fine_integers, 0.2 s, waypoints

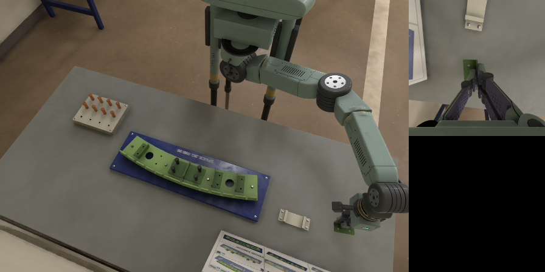R 655 482 932, 0 0 -100, -98 -18 0, 2. Base. Camera 985 176 1823, -45 -20 -87, -36 93 -3
65492,48215,93168,24058,-20145,-6,210,0,0,0

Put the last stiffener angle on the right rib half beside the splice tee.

65438,44609,96656,23314,-21007,-5,1,-6,0,0
